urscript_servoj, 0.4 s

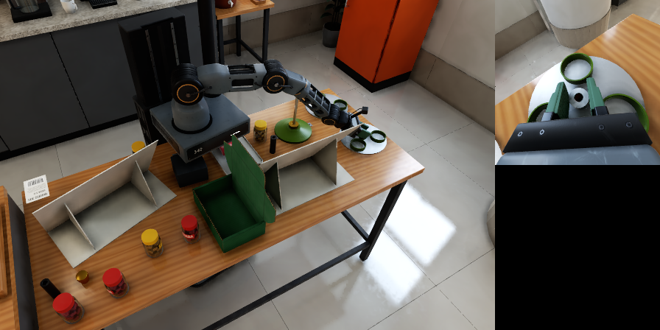R joints -64 84 52 -147 19 -26, 412 651 840, 54 70 -48, 79 -61 0, 32. Torso joints 580. Base. Camera 1053 -457 1864, -55 41 -73, 59 81 0
servoj([-1.1202, 1.4583, 0.9030, -2.5632, 0.3356, -0.4513])
rq_move(169)
set_torso([0.580])
set_base([0.000, 0.000, 0.0000])

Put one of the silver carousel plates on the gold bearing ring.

servoj([-1.1398, 1.2483, 1.0685, -2.2718, 0.3510, -0.6893])
rq_move(254)
set_base([0.000, 0.000, -0.0002])
